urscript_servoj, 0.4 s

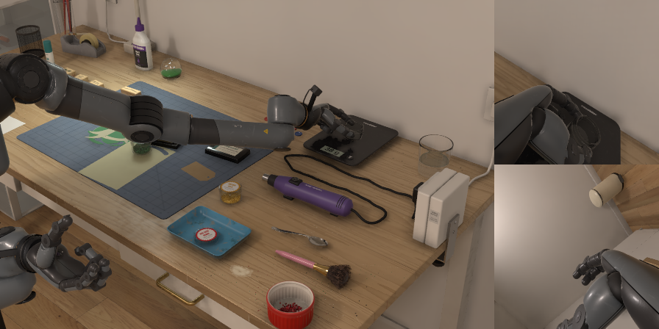R joints 34 32 -71 110 -66 -70 -96, 514 28 1035, 58 25 78, 81 -4 -59, 70, tips 17 3 124, 28 90 125, 6 90 124, -13 40 67. L joints 15 50 29 32 -17 -30 133, 402 929 805, 70 48 -54, 62 -78 12, 26, tips 17 -19 124, 26 -77 125, 6 -45 64, -14 -43 57. Torso joints 578. Camera 1287 -421 1710, -58 62 -53, 75 66 -3
servoj([0.5864, 0.5550, -1.2338, 1.9263, -1.1509, -1.2144, -1.6698]) # right
rq_move(68) # right
set_thumb([0.017, 0.003, 0.124]) # right
set_index([0.028, 0.090, 0.125]) # right
set_middle([0.006, 0.090, 0.124]) # right
set_ring([-0.013, 0.040, 0.067]) # right
servoj([0.2689, 0.8662, 0.5114, 0.5598, -0.2954, -0.5182, 2.3284]) # left
rq_move(186) # left
set_thumb([0.017, -0.019, 0.124]) # left
set_index([0.026, -0.077, 0.125]) # left
set_middle([0.006, -0.045, 0.064]) # left
set_ring([-0.014, -0.043, 0.057]) # left
set_torso([0.578])

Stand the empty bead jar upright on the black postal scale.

set_thumb([0.017, 0.003, 0.123]) # right
set_index([0.027, 0.090, 0.125]) # right
set_middle([0.006, 0.091, 0.125]) # right
set_ring([-0.013, 0.040, 0.066]) # right
servoj([0.2627, 0.8620, 0.5158, 0.5743, -0.2817, -0.5328, 2.3097]) # left
rq_move(226) # left
set_thumb([0.019, -0.031, 0.122]) # left
set_index([0.025, -0.065, 0.123]) # left
set_ring([-0.013, -0.043, 0.057]) # left
